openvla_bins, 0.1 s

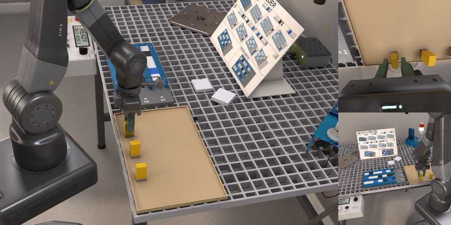R -120 33 1294, -6 77 63, 24 63 -74, 34. Camera 1771, 6 -77 -63

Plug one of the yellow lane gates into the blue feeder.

128 128 128 128 128 128 78
